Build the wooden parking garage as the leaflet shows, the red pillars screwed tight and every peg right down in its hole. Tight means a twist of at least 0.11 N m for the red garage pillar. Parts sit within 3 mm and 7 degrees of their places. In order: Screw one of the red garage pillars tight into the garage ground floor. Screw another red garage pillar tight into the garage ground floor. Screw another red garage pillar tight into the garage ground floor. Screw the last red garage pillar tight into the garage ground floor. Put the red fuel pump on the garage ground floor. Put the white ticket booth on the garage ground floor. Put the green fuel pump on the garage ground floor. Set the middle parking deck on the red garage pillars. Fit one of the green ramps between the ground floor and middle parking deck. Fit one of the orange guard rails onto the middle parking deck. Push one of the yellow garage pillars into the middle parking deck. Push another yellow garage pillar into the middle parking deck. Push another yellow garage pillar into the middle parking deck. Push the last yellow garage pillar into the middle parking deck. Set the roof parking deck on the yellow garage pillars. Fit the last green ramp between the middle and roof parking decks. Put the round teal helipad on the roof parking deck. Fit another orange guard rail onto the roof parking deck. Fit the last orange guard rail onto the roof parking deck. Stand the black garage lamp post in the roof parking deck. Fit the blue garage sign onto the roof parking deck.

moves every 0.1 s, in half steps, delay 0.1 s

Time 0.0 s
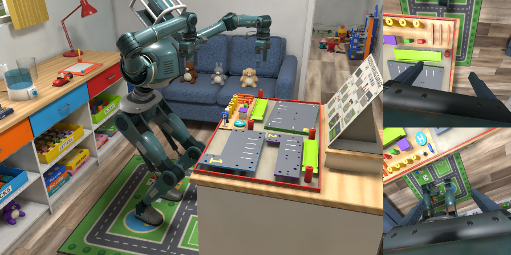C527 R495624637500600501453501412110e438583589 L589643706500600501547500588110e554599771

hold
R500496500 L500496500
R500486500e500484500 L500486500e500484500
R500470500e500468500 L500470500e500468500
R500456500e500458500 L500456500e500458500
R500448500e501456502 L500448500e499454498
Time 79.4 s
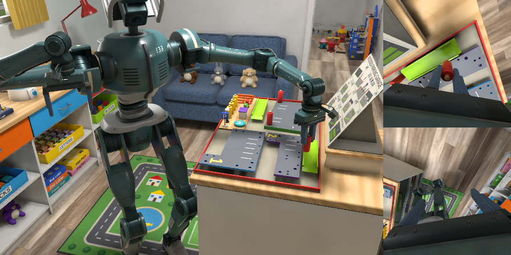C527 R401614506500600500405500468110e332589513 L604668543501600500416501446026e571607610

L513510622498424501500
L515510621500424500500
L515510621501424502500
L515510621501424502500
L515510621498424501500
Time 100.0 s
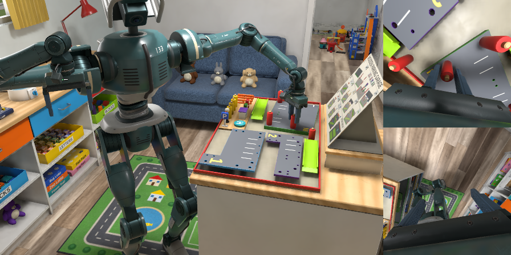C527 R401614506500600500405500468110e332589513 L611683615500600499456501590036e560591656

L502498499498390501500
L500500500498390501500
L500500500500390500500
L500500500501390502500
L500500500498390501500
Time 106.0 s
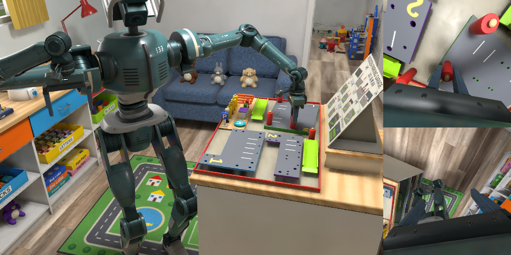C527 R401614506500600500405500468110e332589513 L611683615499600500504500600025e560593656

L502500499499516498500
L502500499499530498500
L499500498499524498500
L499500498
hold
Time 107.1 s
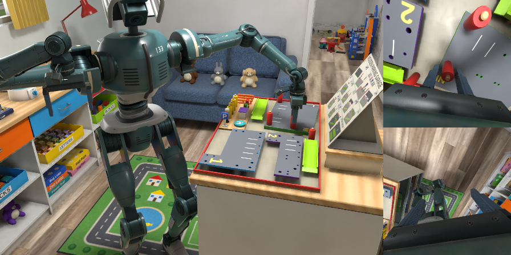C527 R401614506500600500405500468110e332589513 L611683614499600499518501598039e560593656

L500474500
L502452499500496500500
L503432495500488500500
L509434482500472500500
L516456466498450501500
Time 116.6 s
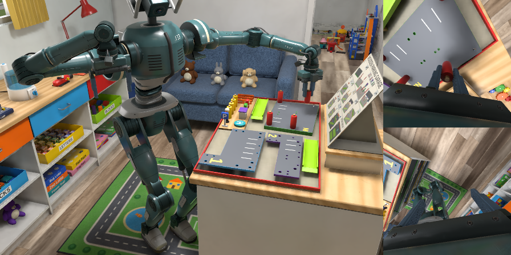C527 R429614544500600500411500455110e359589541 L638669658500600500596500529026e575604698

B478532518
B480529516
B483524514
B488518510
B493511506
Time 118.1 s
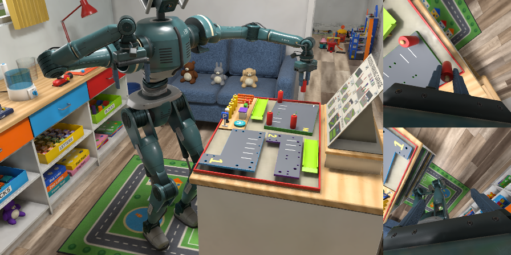C527 R442614565500600500414500449110e373589556 L643670691500600499593500536026e577605728

L536516434
L539520425502500499500
L537522432
L524526457
L510528481
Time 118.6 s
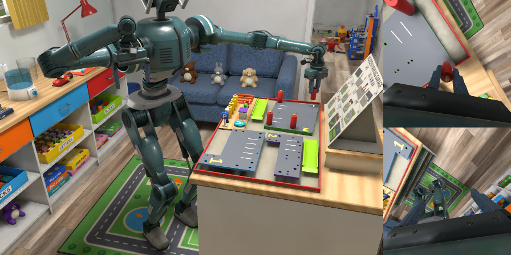C527 R442614564500600500414500449110e373589556 L653675674500600500593500536026e585612704

L503518497
hold
hold
hold
L500502500
L501508502
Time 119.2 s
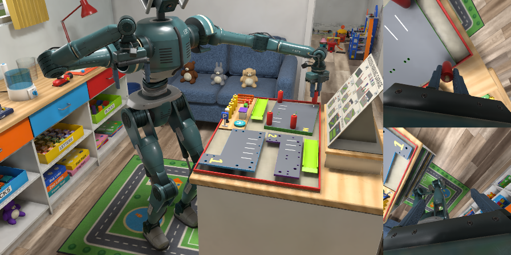C527 R442614564500600500414500449110e373589556 L653678673500600500593500536026e585613703

L501514502
L500518500
L499520498
L500520500
L500516500
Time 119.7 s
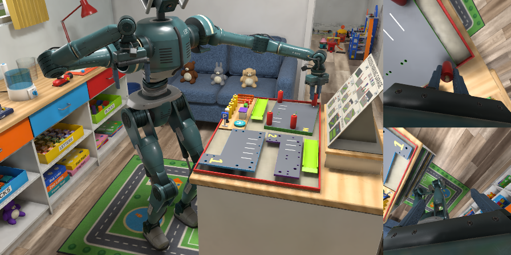C527 R442614564500600500414500449110e373589556 L653682673500600500593500536026e584615702

L500512500
L500510500501500502500
L500508500
L500506500
hold
hold
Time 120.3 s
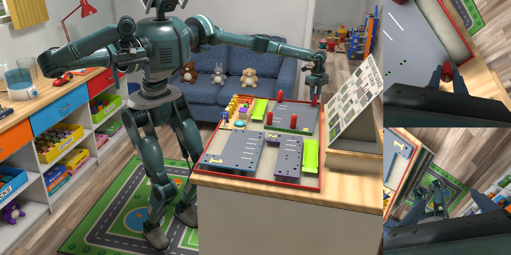C527 R442614565500600500414500449110e373589556 L653682673500600500593500536026e585615701

L500504500500544500500
L500504500502588499500
L500506500502606499500
L500506500502608499500
L499506498502610499500
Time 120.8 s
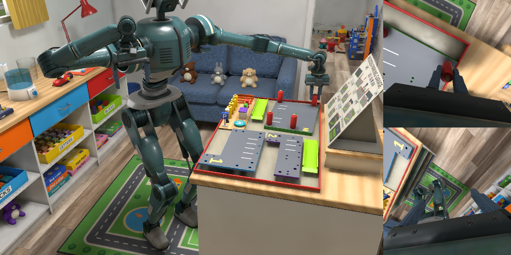C527 R442614564500600500414500449110e373589556 L653682673500600500598500478026e585615701

L499506498502610499500
L497506500502610499500
L497506500502610499500
L497506500500610500500
L496506501500608500500
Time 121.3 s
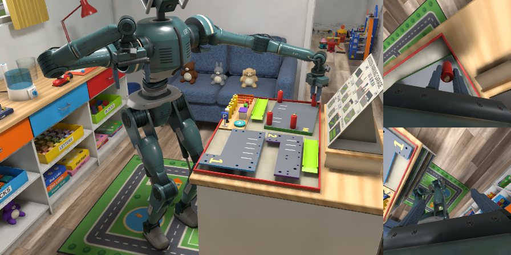C527 R442614564500600500414500449110e373589556 L654682673501600500536500407026e585614701

L496506501500608500500
L496506501500610500500
L497506503502610499500
L497506503502608499500
L497506503503608500500
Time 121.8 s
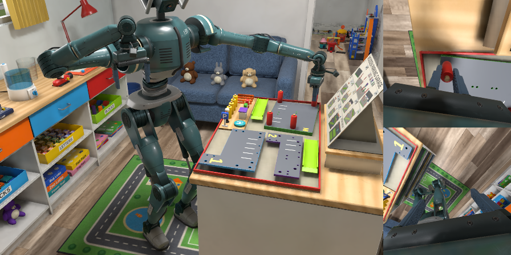C527 R442614564500600500414500449110e373589556 L654682673501600499442500418026e585614701

L497506503503610500500
L498506504503610500500
L498506504502608499500
L498506504502610499500
L498506504502610499500
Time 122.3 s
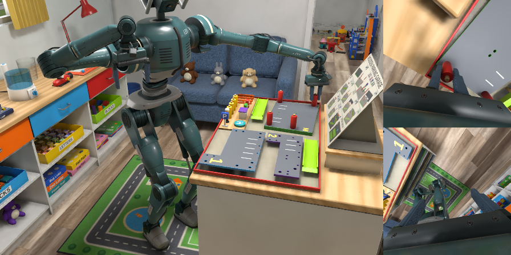C527 R442614564500600500414500449110e373589556 L653683673500600499400500503026e585614701

L499506506502608499500
L499506506502608499500
L501506504503608497500
L501506504503610497500
L501506504502610499500
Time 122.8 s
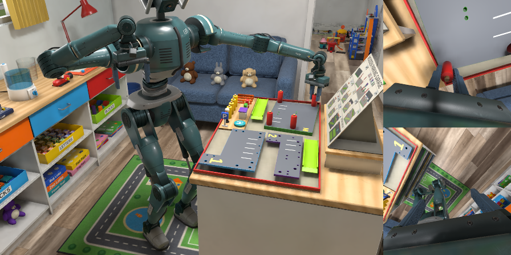C527 R442614564500600500414500449110e373589556 L653683673500600500447500585026e585614700

L501504504502602499500
L501504502502566499500
L501504502
hold
hold
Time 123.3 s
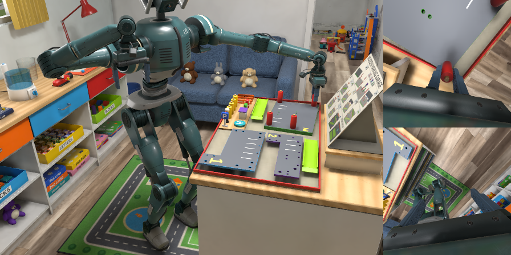C527 R442614564500600500414500449110e373589556 L653683673500600500502500600026e585613700

L500500500
hold
hold
hold
L500502500500500500510
hold
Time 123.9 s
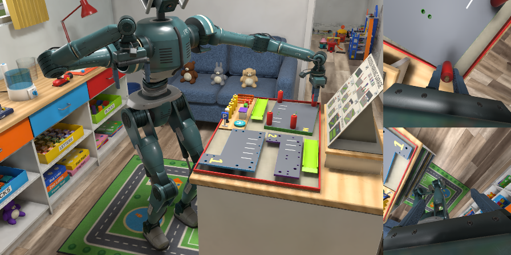C527 R442614564500600500414500449110e373589556 L653683673500600500502500600026e585613701

hold
hold
L501500502500484500500
L501502502498442501500
L501502502498406501500
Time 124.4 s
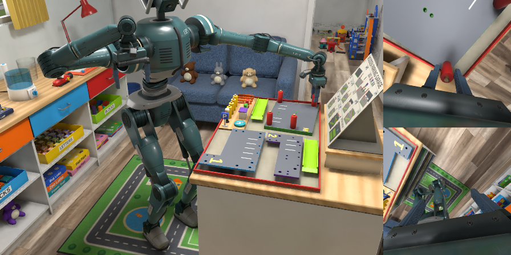C527 R442614564500600500414500449110e373589556 L653683673500600500493500600036e585613701

L500502500500392500500
L500500500500390500500
L500500500500388500500
L500500500498388501500
L500500500498388501500
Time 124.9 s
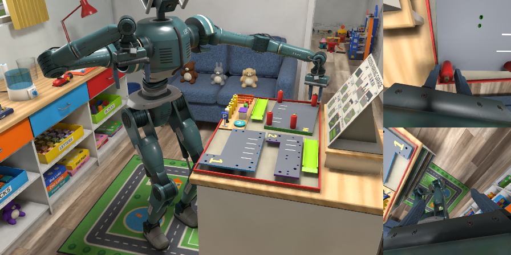C527 R442614564500600500414500449110e373589556 L653683673500600500413500549036e585614701

L500500500498388501500
L500500500500388500500
L500500500500390500500
L500500500498390501500
L500500500498388501500
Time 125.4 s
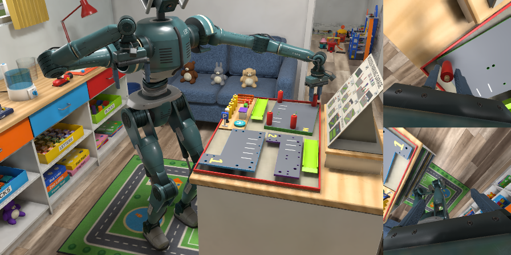C527 R442614564500600500414500449110e373589556 L653683673500600500418500443036e585614701

L500500500498388501500
L500500500501390502500
L501500502501390502500
L500500500500390500500
L500500500498388501500
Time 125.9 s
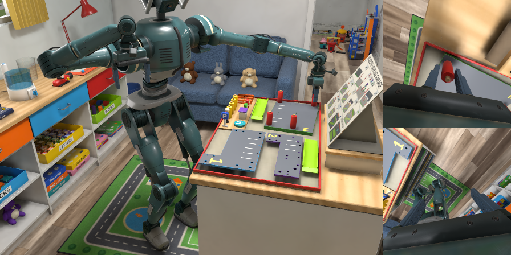C527 R442614564500600500414500449110e373589556 L653683673500600500494500400036e585614701

L500500500498388501500
L500500500500388500500
L500500500500388500500
L500500500498388501500
L500502500498390501500
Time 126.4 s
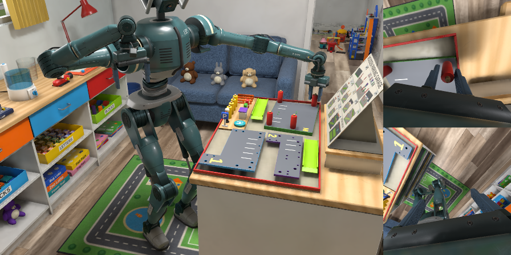C527 R442614564500600500414500449110e373589556 L653683673500600500582500443036e585615701

L500502500501390502500
L500500500501406502492
L499498498498446501500
hold
L500500500500498500492
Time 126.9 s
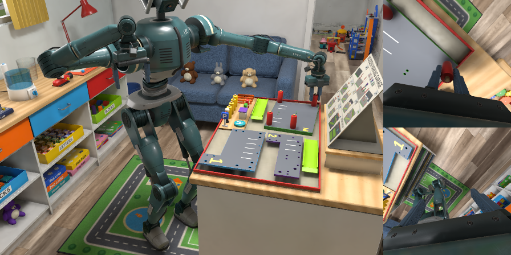C527 R442614564500600500414500449110e373589556 L653683673500600500599500514028e585615700

hold
hold
L500500500500518500500
L500500500500560500492
L500500500502594499500
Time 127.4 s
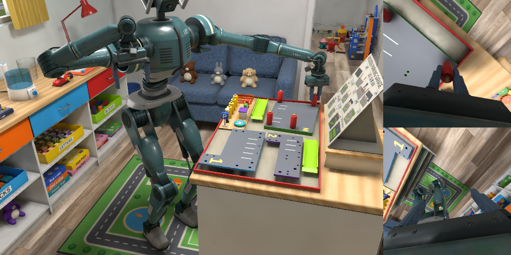C527 R442614564500600500414500449110e373589556 L653683673500600500600500504026e585615700

L500500500502608499500
L500500500502612499500
L498500501500612497500
L497500500500612497500
L497500500500612497500
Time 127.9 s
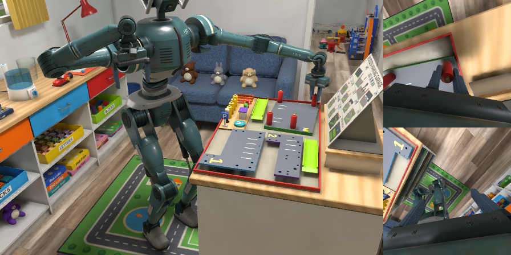C527 R442614564500600500414500449110e373589556 L653683673500600500558500419026e585615700

L497500500500612500500
L498500501500610500500
L498500501500612500500
L498500501500612500500
L498500501502610499500
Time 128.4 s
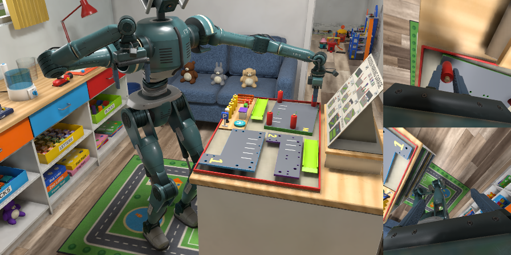C527 R442614564500600500414500449110e373589556 L653683673500600500461500408026e585614700

L498500501500610497500
L498500501499612498500
L500500503500612500500
L500500503502612499500
L500500503502612499500
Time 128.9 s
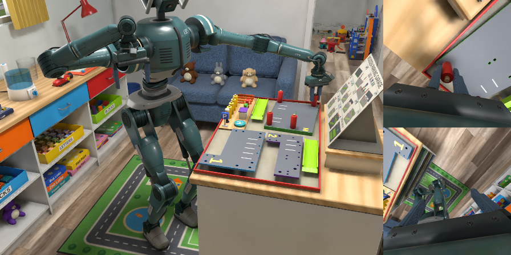C527 R442614564500600500414500449110e373589556 L653683673500600499401500484026e585614701

L500500503502612499500
L500500503502610499500
L500500503500610497500
L500498503500612497500
L501498502500612497500
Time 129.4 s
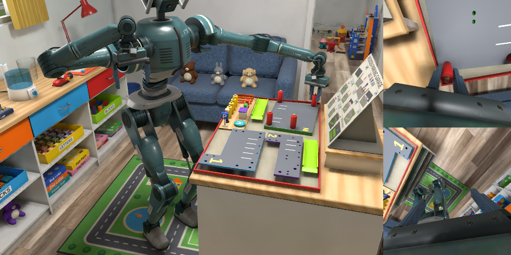C527 R442614564500600500414500449110e373589556 L653683673499600500435500576026e585614700

L501498502500612497500
L501498502500594497500
L501498502500552497500
L501498502499518498500
hold
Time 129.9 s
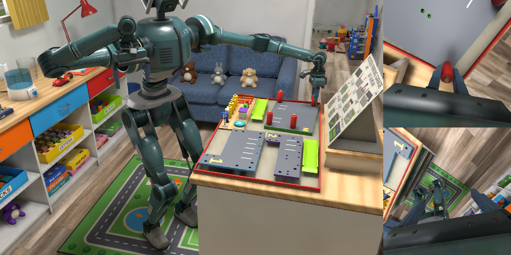C527 R442614564500600500414500449110e373589556 L653683673500600500503500600026e585614701

hold
L501498502500498500510
hold
hold
hold
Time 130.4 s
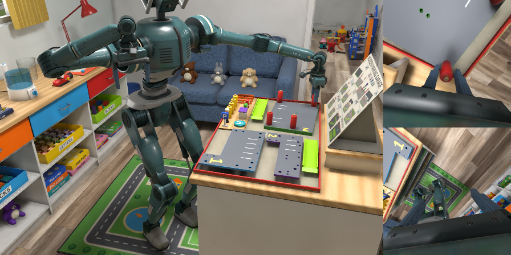C527 R442614564500600500414500449110e373589556 L653683674500600500503500600036e585613700

L499500498500484500500
L499500498500442500500
L500500500498406501500
L501502502498390501500
L500502500500388500500
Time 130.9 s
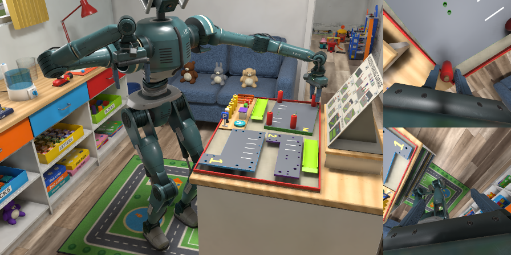C527 R442614564500600500414500449110e373589556 L653683673499600500457500590036e585614701

L499500498500388500500
L500498500498388501500
L500500500498390501500
L502500499500390500500
L500500500500388500500
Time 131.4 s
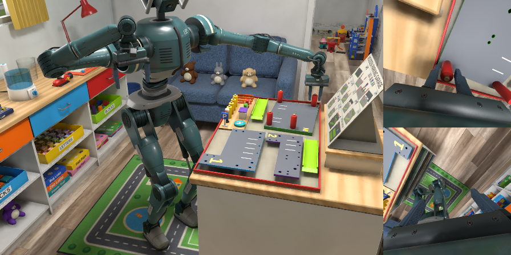C527 R442614564500600500414500449110e373589556 L653683673500600500401500511036e585614701

L500500500498388501500
L500500500498388501500
L500500500498388501500
L500500500500388500500
L500500500501388502500
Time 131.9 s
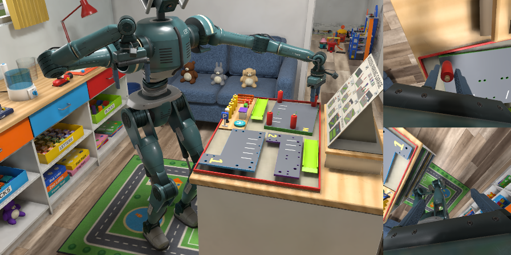C527 R442614564500600500414500449110e373589556 L653683673500600500447500415036e585614701

L500500500498388501500
L500500500498388501500
L501500502500388500500
L500500497501390502500
L500500500498390501500
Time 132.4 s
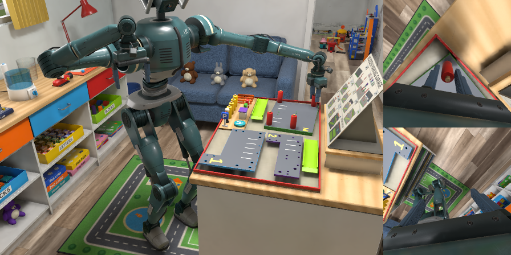C527 R442614564500600500414500449110e373589556 L653683673500600500544500410036e585615701

L500500500498388501500
L500500503500388500500
L500500500501388502500
L500500500500388503500
L499500498498406501492
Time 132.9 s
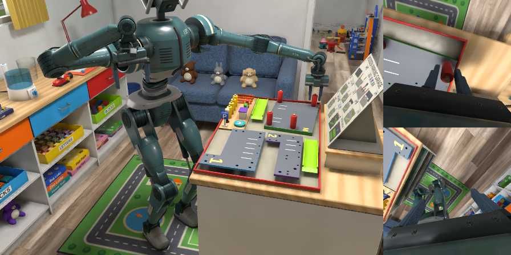C527 R442614564500600500414500449110e373589556 L653683673500600500600500491036e585615700

L499500498500448500500
L500500500500482500500
L500500500500498500492
hold
hold
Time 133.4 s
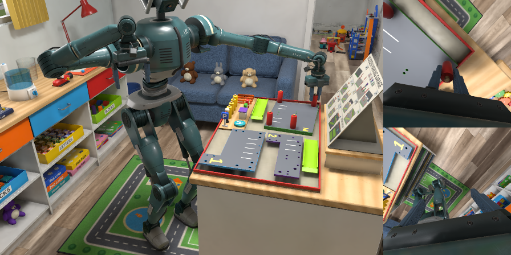C527 R442614564500600500414500449110e373589556 L653683673500600500599500515026e585615700

L500500500500518500500
L500500500500558500492
L500500500500594500500
L500500500502608499500
L500500500502612499500
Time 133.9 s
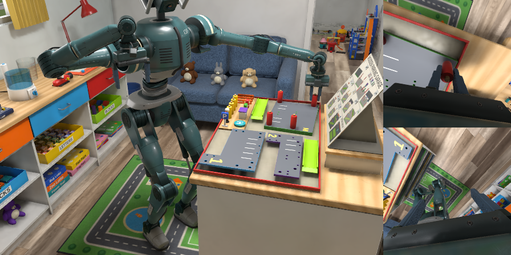C527 R442614564500600500414500449110e373589556 L653683673500600500595500468026e585615700

L500500500499612498500
L500500500499612498500
L500500500500612497500
L500500500500610497500
L498500501500610500500
